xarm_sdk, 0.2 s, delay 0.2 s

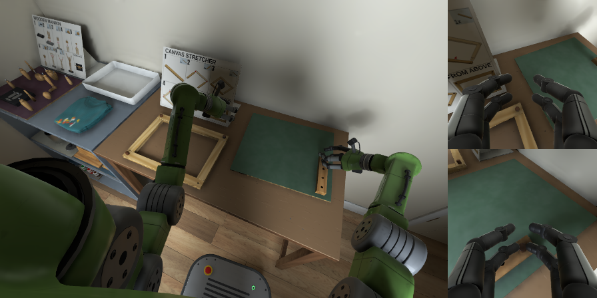R 666 -253 57, 44 61 -65, 81 -59 0, 21, tips 18 -19 147, 18 19 147, -18 13 145, -18 -13 145. L 667 179 196, 66 -37 -66, -49 -87 0, 34, tips 18 25 146, 18 -25 146, -18 -25 146, -18 25 147. Base. Head 18 54. Camera 104 22 726, 56 18 -81, 31 -95 0
right.set_servo_cartesian([666.0, -252.5, 56.9, -179.7, -49.3, 53.7])
right.set_gripper_position(144)
right.move_thumb(18.4, -18.7, 146.7)
right.move_index(18.4, 18.7, 146.7)
right.move_middle(-18.4, 13.0, 145.1)
right.move_ring(-18.4, -13.1, 145.0)
left.set_servo_cartesian([667.2, 179.2, 196.4, -180.0, -48.9, -29.7])
left.set_gripper_position(226)
left.move_thumb(18.4, 24.7, 146.5)
left.move_index(18.4, -24.9, 146.4)
left.move_middle(-18.4, -24.7, 146.4)
left.move_ring(-18.4, 24.8, 146.5)
base.move(0.0, 0.0, 0.0)
head.move(17.8, 53.8)

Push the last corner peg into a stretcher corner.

right.set_servo_cartesian([666.0, -252.8, 59.0, -179.7, -49.3, 53.7])
right.set_gripper_position(146)
right.move_thumb(18.4, -18.6, 146.8)
right.move_index(18.4, 19.0, 146.8)
right.move_middle(-18.4, -1.6, 138.2)
right.move_ring(-18.4, 1.6, 138.1)
left.set_servo_cartesian([666.9, 179.1, 196.3, -179.9, -49.0, -29.6])
left.set_gripper_position(225)
left.move_thumb(18.4, 24.8, 146.5)
left.move_middle(-18.4, -24.7, 146.1)
left.move_ring(-18.4, 24.2, 146.6)
head.move(17.6, 53.8)
